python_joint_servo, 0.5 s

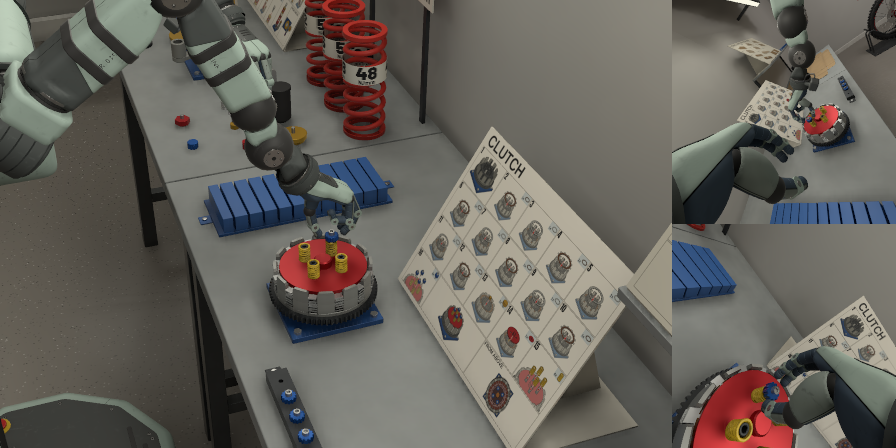R joints 135 6 1 117 2 19 -7, 515 -216 130, -1 -1 -100, 100 3 -1, 28, tips 12 19 104, 20 60 105, 6 60 105, -8 34 56. L joints 139 28 30 117 -6 -11 -54, 458 30 253, -5 -26 -97, -51 84 -20, 29, tips 13 -18 105, 20 -60 105, 5 -60 106, -8 -34 55. Torso joints 699. Base. Camera 95 -1469 1054, 27 78 -57, 94 -33 -1
right.servo_j([2.357, 0.109, 0.020, 2.043, 0.028, 0.329, -0.130])
right.gripper.move(0.028)
right.move_thumb(0.012, 0.019, 0.104)
right.move_index(0.020, 0.060, 0.105)
right.move_middle(0.006, 0.060, 0.105)
right.move_ring(-0.008, 0.034, 0.056)
left.servo_j([2.426, 0.490, 0.522, 2.036, -0.102, -0.196, -0.942])
left.gripper.move(0.029)
left.move_thumb(0.013, -0.018, 0.105)
left.move_index(0.020, -0.060, 0.105)
left.move_middle(0.005, -0.060, 0.106)
left.move_ring(-0.008, -0.034, 0.055)
torso.move(0.699)
base.move(0.000, 0.000, 0.000)

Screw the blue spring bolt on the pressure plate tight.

right.servo_j([2.213, 0.310, -0.145, 1.668, -0.609, -0.347, -1.180])
right.move_middle(0.005, 0.060, 0.105)
left.servo_j([2.426, 0.490, 0.522, 2.035, -0.102, -0.197, -0.942])
